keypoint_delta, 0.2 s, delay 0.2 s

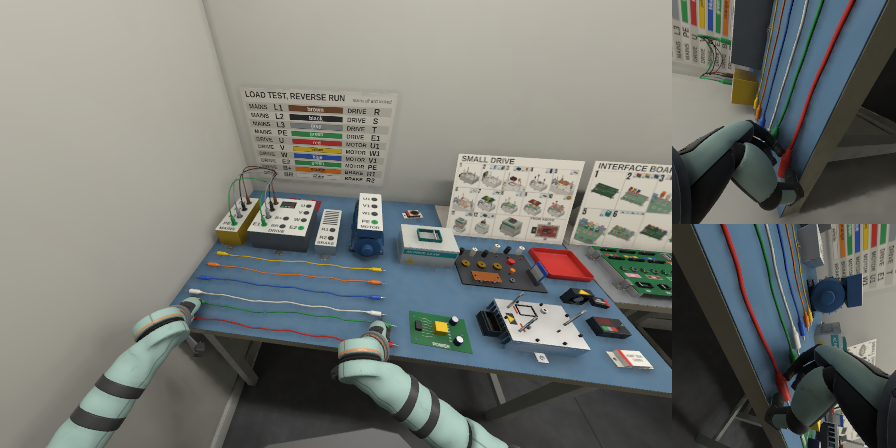R 138 602 224, 50 86 -6, 12 0 99, 11, tips 14 23 90, 14 56 91, 5 37 62. L -397 602 289, -50 86 4, -8 0 -100, 11, tips 15 -23 90, 14 -56 91, 5 -37 63. Base. Head -7 36. Camera 602, 1 66 75, 100 -1 0

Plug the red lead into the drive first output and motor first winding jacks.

R500501500501500507499500493t501505500i501495500m500500499 L500500500500500508499500493t500495500i500505500m500500500 B500500500
